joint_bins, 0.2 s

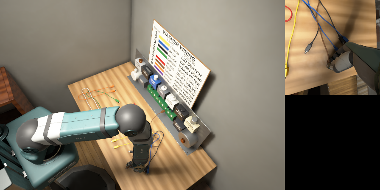R joints 40 65 112 8 18, 327 -194 26, -37 56 -74, 38 -64 -67, 0, tips 16 36 124, 17 57 125, 7 45 62. Torso joints 860. Base. Camera 110 -425 1134, 44 40 -80, 73 -68 7

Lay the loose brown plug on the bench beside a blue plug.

128 128 128 128 128 0 127 120 131 127 137 132 128 128 128 128 128 128 128
